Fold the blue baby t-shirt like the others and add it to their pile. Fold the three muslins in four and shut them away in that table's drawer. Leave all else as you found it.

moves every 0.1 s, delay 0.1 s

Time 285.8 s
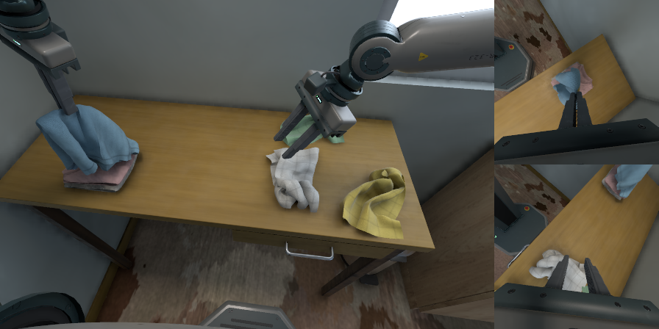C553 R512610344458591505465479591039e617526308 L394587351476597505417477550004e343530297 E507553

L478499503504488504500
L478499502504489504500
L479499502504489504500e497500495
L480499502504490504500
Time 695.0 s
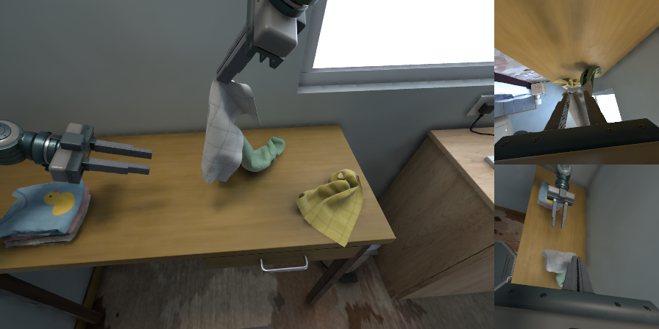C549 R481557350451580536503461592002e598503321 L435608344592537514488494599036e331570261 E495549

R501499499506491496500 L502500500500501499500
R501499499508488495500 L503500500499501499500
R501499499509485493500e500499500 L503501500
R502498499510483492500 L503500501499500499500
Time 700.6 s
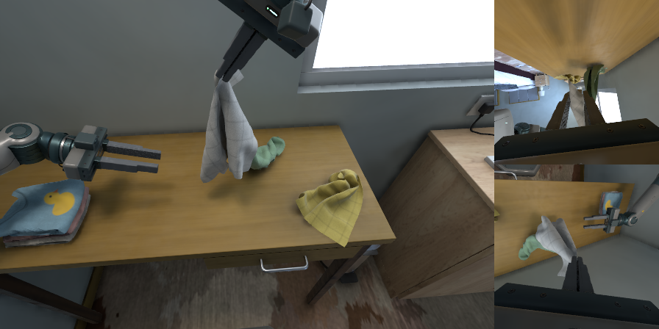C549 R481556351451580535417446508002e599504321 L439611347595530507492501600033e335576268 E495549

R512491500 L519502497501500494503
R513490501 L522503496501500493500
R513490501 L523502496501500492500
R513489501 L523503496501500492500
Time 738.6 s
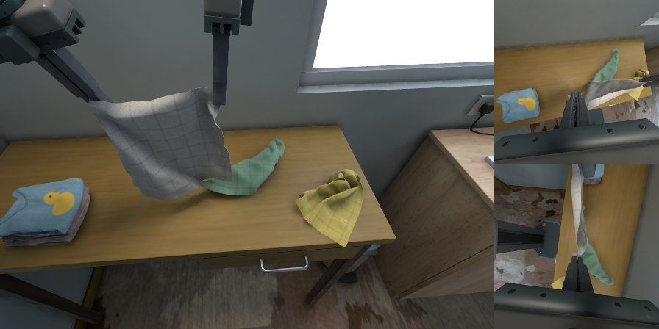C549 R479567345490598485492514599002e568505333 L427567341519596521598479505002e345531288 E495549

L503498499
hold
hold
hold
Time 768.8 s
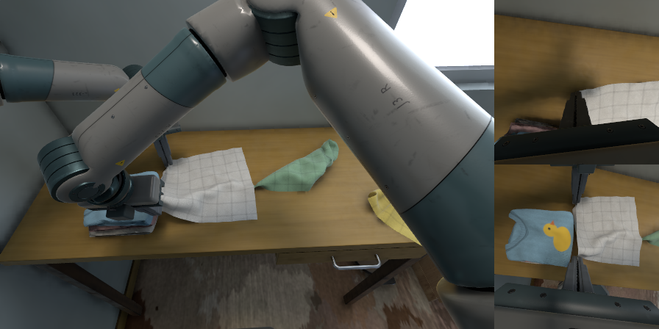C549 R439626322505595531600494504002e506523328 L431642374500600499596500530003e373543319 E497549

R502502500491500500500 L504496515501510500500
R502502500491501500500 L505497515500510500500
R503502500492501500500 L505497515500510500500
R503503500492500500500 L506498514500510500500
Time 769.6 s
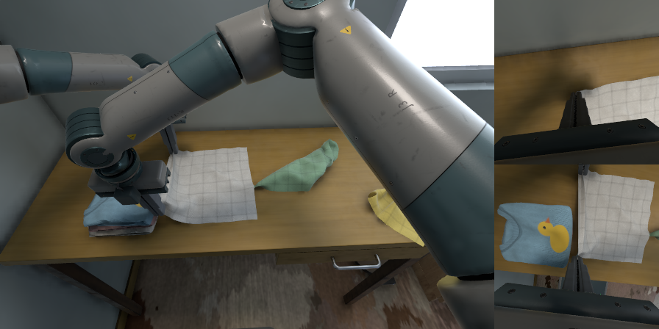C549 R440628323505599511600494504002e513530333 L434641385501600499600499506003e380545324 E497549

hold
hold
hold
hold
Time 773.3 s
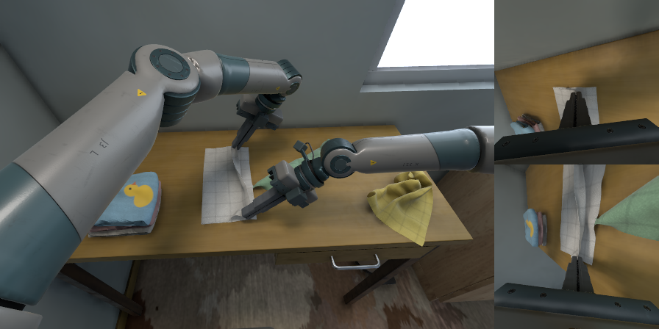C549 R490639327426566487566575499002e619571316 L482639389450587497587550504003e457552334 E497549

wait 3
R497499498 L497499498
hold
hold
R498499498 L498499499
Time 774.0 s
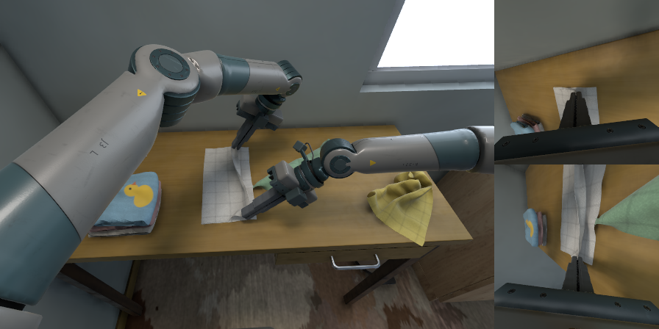C549 R489639326426566487566575499002e619572316 L481639389450587497587550504003e457552334 E497549

hold
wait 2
R500502498 L500502498
R501503498500500500522 L501504498500500500522
R500500498 L501503498
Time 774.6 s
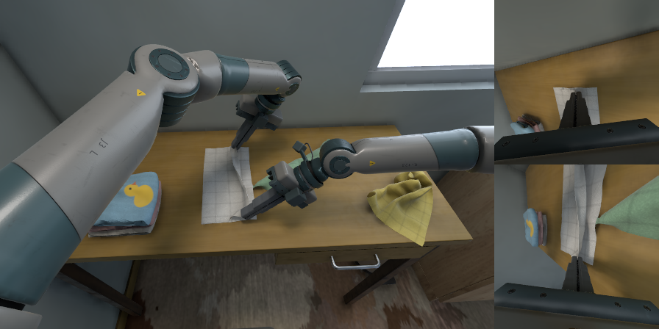C549 R489639326426566487566575499002e619572316 L481640389450587497587550504003e457553334 E497549

R500494499500500500509 L502498499500500500524
R505488499e506492497 L504489499
R514484499e513489491 L507480499500500500504
R524476500e521485484 L510471499
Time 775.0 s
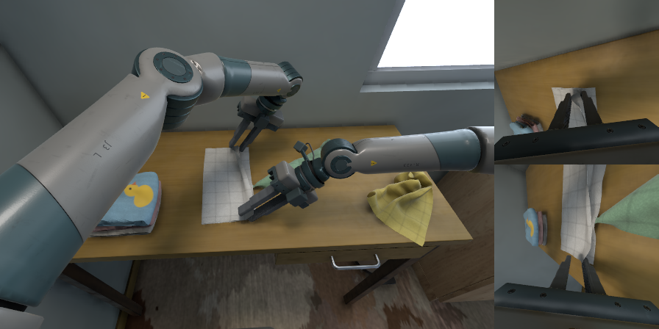C549 R490638326426565487566575499028e620571316 L482640389450587497587550504027e458553334 E497549

R530471500e526482479 L511466498501500499500
R527472503501501496500e519479485 L504467497502497496500
R520477505501502492503e510477494 L493472495503494492500
R516479509502503488500e501473502 L484476494503491488500
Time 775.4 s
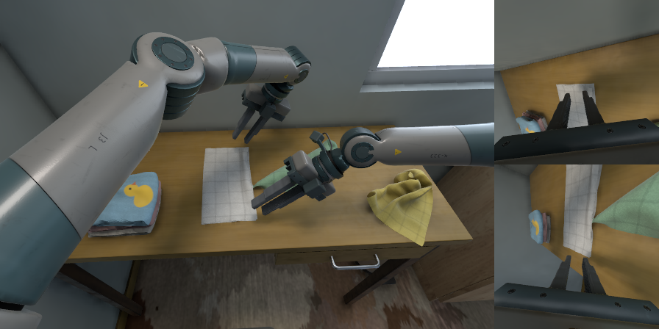C549 R499630327426566487567574499028e627565310 L486630389451587498587549505031e458547333 E497549

R516479511503504486500e499468504 L479476493504489485500
R518478511503505485500 L479474492504488483500
R519478510503505485500 L480473491505488483500
R517479509502504486500 L482475491504489484500e443478497
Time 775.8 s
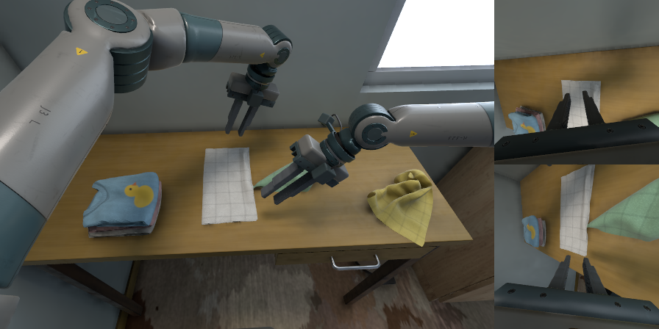C549 R506623330436577492577564497031e628555310 L480622387466594497592534517031e440536335 E497549

R515482509502503487500 L484479492503490486500e452482495
R509488506 L489486495502494491500e470490496
hold
R501498500
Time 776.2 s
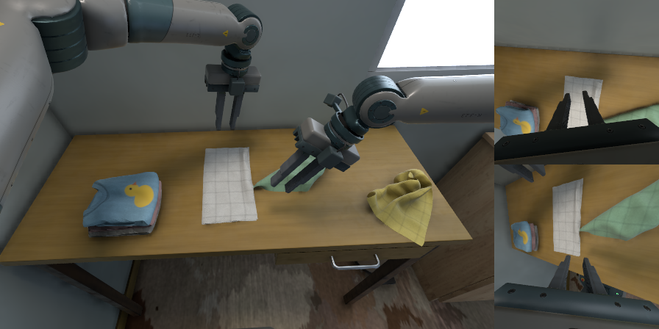C549 R511617334448585497585552495031e627546312 L475615385482598499594518529031e422528334 E497549

hold
hold
hold
B496498500
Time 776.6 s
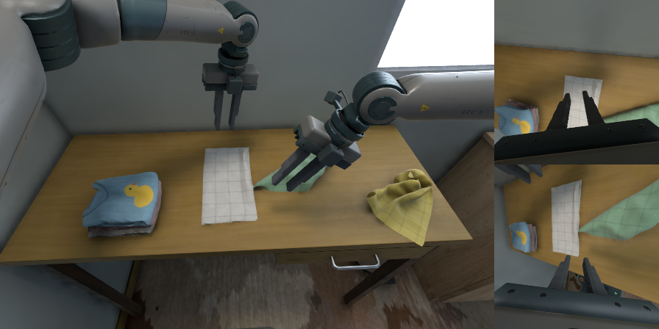C549 R512617334449586497586551495031e626545312 L475614385483598499594517530031e421528334 E497549

B486491500
B474484500
B468480500
B472482499
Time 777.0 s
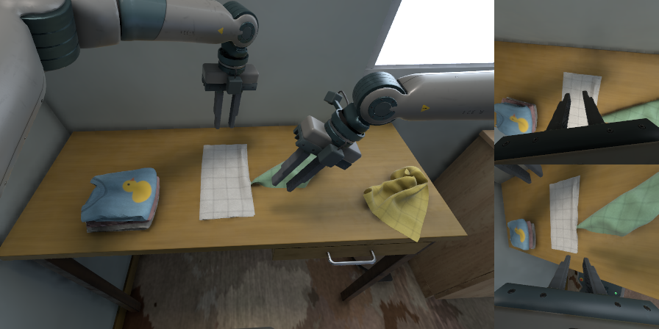C549 R512617333449586496586551495031e628545309 L475615384483599498594517530031e422528332 E497549

B485490499
hold
hold
hold
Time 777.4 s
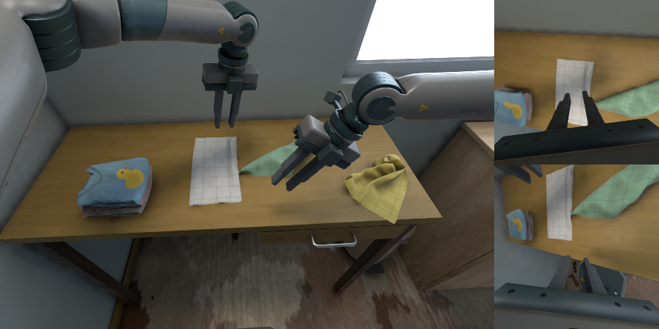C548 R511616335448586497586551495031e624546314 L474613386482598499594517529031e419529336 E497549

hold
L504493493501500500500
hold
hold
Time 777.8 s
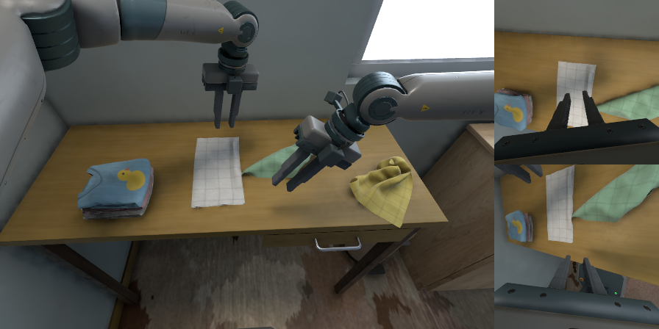C549 R512616334449586497586551495031e626545311 L475614384483598499594517530031e421528334 E497549

hold
hold
hold
hold
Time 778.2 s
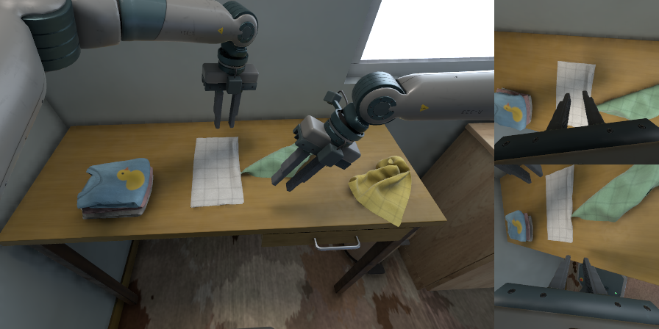C549 R512617334449586497586551495031e626545311 L475614385483599498594517530031e421528334 E497549

hold
R497499503501497499500 L496499499500498499500
R494499509503494499500 L492500500500495498500
R491499515505490498500 L488500501500492497500
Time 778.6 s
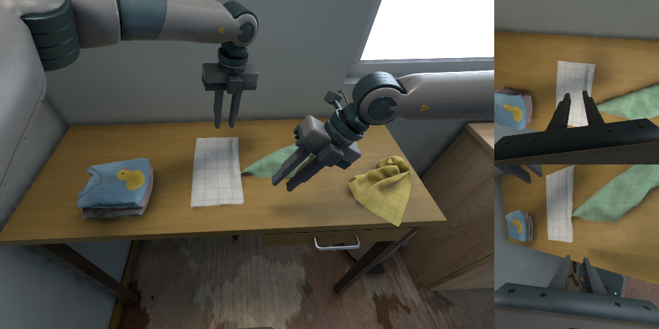C549 R511617334449586497586551496031e626545312 L475614385483599499594517530031e420528334 E497549

R489500519506488497500 L486500501501489496500
R487500524508485497500 L484500502501487495500
R486500527509482496500 L481500502501484494500
R484499530510480496500 L479501503501483494500
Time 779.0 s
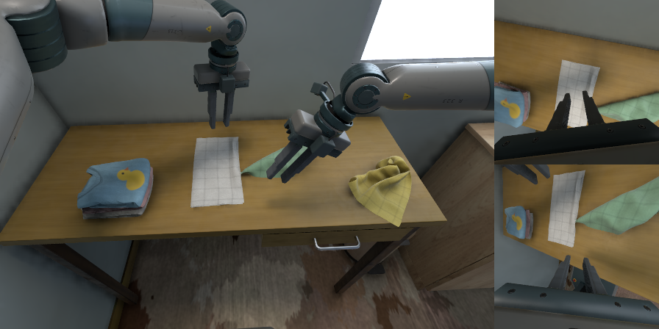C549 R508617340452588495587548511031e620545317 L471614385487599498590513541031e415528333 E497549

R483500531511479496500 L478502503501482493500
R483500532511479496500 L478502503501482493500
R483501532511479496503e467496521 L479503503501482493500
R483500532511479496500e467498520 L479503503501482493500
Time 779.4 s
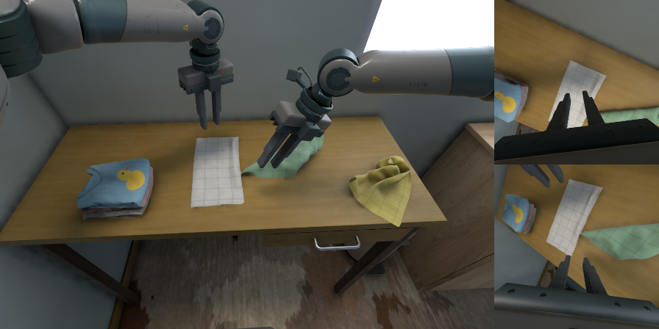C549 R503617351457590495583541537031e611545324 L464615387496600497581505559031e405530331 E497549

R483501531511479496500e466498519 L479503503501482493500
R483501531511479496500 L479503503501482493500
R483501531510479495500 L480504504501482493500
R482502531509478495500 L481504504500482494500
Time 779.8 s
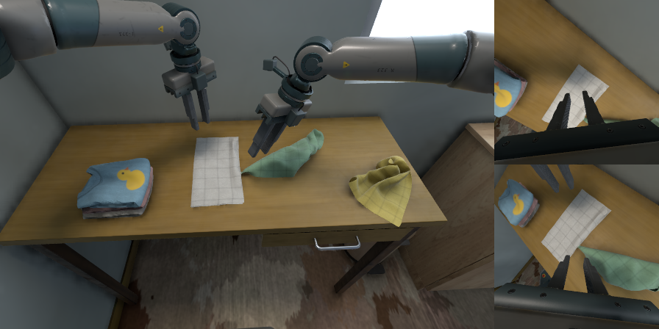C549 R498618362463593496572532562034e600543331 L457616388504600498566499575031e396531329 E497549

R482504532508478494500 L481505504500482494500
R483507532507478494500 L481505504499482495500e485506495
R483509533507478494500 L481506504498482495500
R483511532507478494500 L481507504497482496500
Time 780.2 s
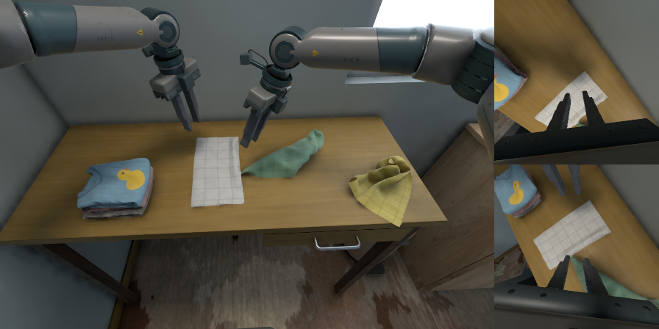C549 R492619374470595496554521581034e587544336 L451618390512599500548495587031e388533326 E497549

R483513531507478494500 L482508504497482496500
R483515530507478494500 L482509505497481496500
R483517528507478494500 L483509504497481496500
R483519525507478495500 L483511504497482496500
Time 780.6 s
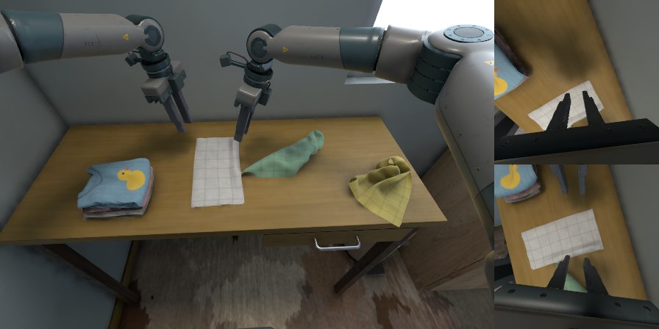C549 R486624385478597495532512594034e572547341 L444621392517599499528496596031e384536324 E497549

R484520522507479494500 L484511504497483496500
R486524518506481494500 L486510504498484496500
R487527514504484493500 L488508503498486497500
R490526510503487493500 L490507502498489498500
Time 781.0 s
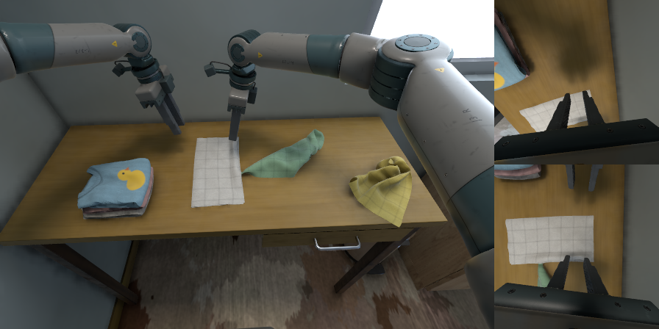C549 R481631393486599498508504600034e557552343 L439625394522598500507499600031e380539323 E497549

R492523507502490494500 L493505502499491498500
R496515503502494496500
L499500500
hold
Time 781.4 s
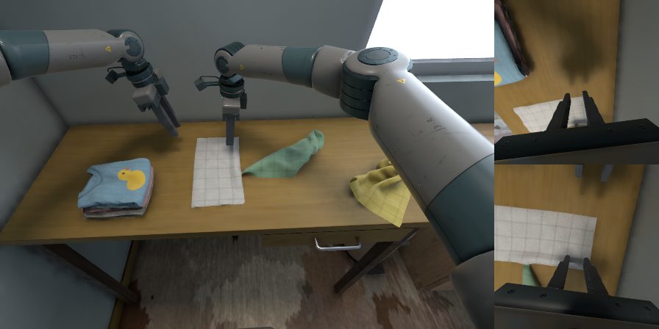C549 R477640396493600498494502600034e546556342 L436628395525597501496501600031e378541322 E497549

hold
hold
hold
hold
R501499499
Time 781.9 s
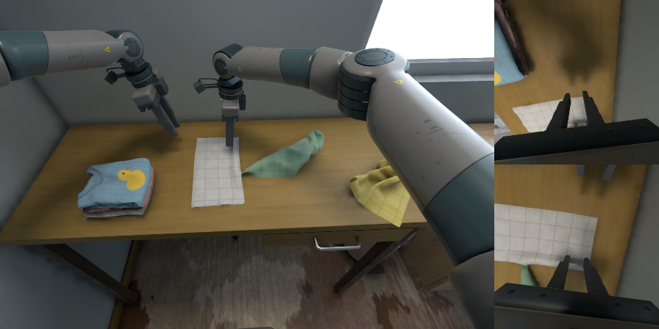C549 R477640396494600499494501600034e546556342 L435628395525597501495500600031e378541322 E497549

R503499500 L503498499
hold
hold
hold
hold
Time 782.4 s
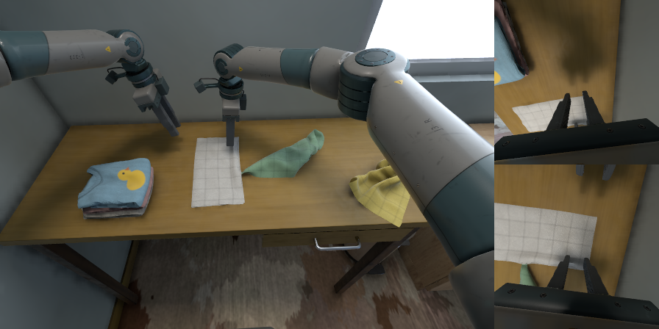C549 R478640397494600499494501600034e546556342 L436628395525597501495500600031e378541322 E497549

R506501500500501499500
R511504502
R511506502500501499500
R507508501
R503508500
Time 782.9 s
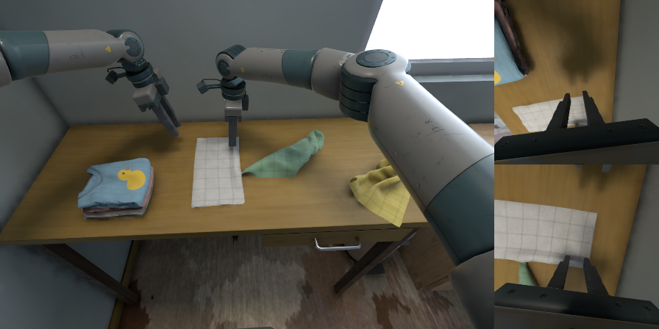C549 R480641398495600499495501600034e547557343 L436628395525597501495500600031e378541322 E497549

R501508499
R500505499
R501502498501500500493
R501501497
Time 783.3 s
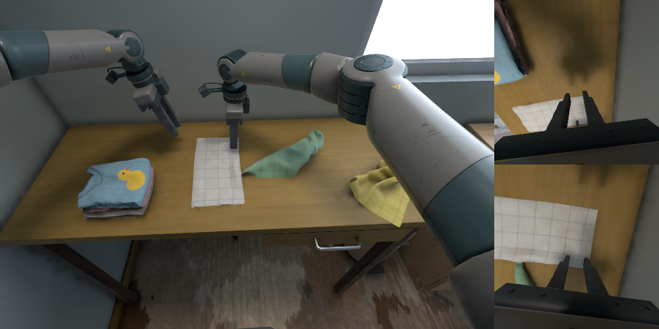C549 R480644398495600499495501600034e546559342 L436628395525597501495500600031e378541322 E497549

R501501496500500500490
R501500496
R501500495499500500497
R501500495
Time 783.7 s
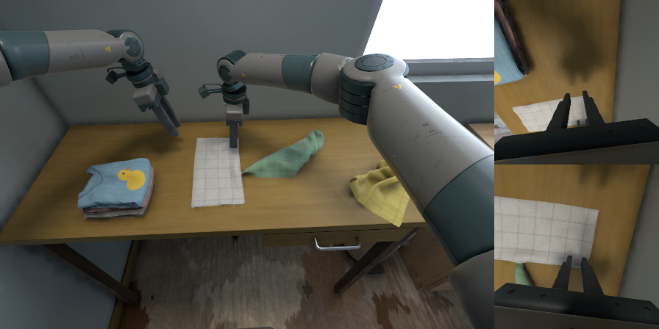C549 R480644398495600500495500600023e547559343 L436628395525597501495500600031e378541322 E497549

R502500495500500500494
R502500495
R502500495500500500496
R501500495
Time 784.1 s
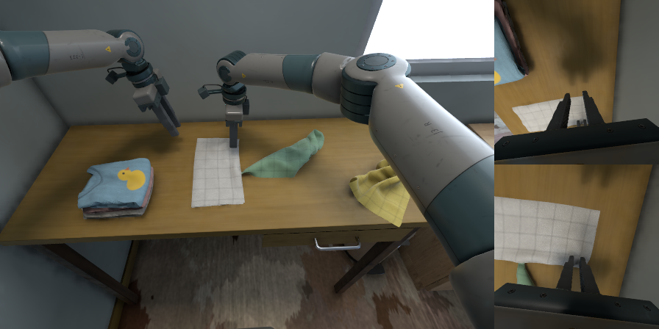C549 R480644396495600499495500600015e548558343 L436628395525597501495500600031e378541322 E497549

R501500495500500500494
R501500494500500500494
R502500493
hold
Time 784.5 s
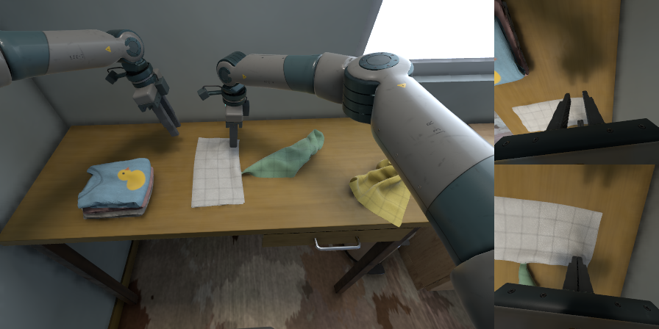C549 R480644395495600500495500600001e548558343 L436628395525597501495500600031e378541322 E497549

hold
R501500498
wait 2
R500500501
R500500503
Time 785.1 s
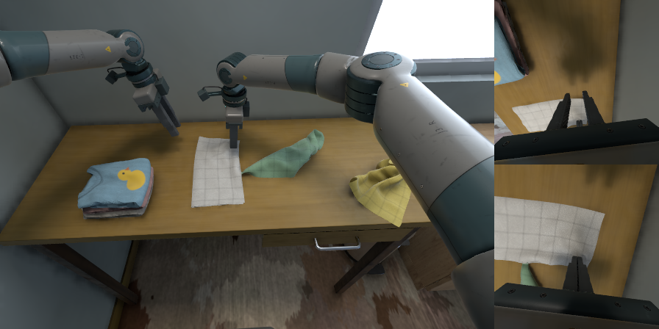C549 R480644394495600499495500600001e549558343 L436628395525597501495500600031e378541322 E497549

R500500505
R500499506500500500513
R501495505
R501491503500500500527
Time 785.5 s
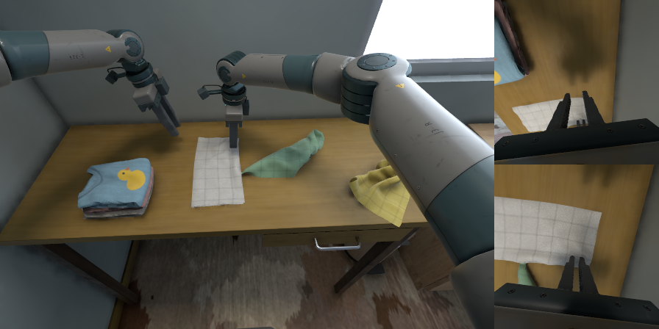C549 R480644396495600499495501600013e548558343 L436628395525597501495500600031e378541322 E497549

R501489501
R501490500
hold
hold
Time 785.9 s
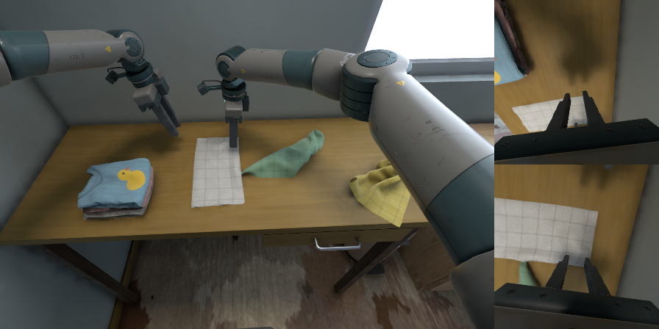C549 R480641397495600499495501600038e547557343 L436628395525597501495500600031e378541322 E497549

hold
R501502499500500499500
R501506499501500498500
R501510498
R502511499501500498500
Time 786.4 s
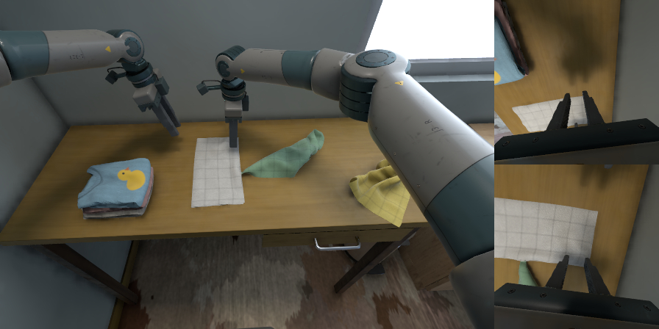C549 R480642397496600499495501600038e546557342 L436628395525597501495500600031e378541322 E497549

hold
R501503499500500499493
R501502498
R501502497500500500496
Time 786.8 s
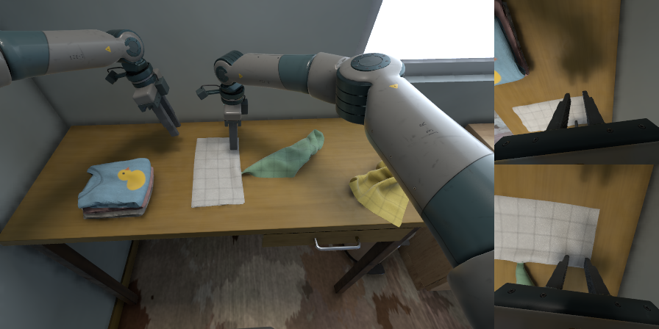C549 R480645397498600500495500600032e545558343 L436628395525597501495500600031e378541322 E497549

R501502496
R501502495500500500495
R501502494
R501502495500500500496
